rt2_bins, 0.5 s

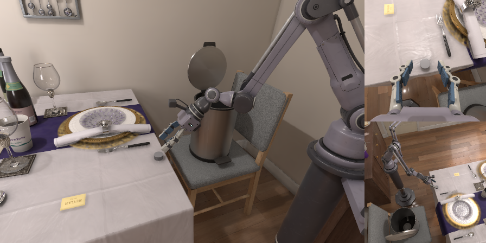R 540 95 74, 56 36 -75, 54 -84 1, 62. Camera 271 641 504, 31 -81 -49, -92 -38 6

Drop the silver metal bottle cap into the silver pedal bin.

0 133 132 107 128 128 128 106
